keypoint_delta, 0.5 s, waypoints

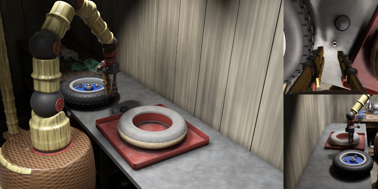R -156 714 1571, 0 100 0, 81 1 -58, 32. Base. Camera 849, 1 42 91, 100 -3 0

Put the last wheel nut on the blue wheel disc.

R510579492492500482508500517 B500500500
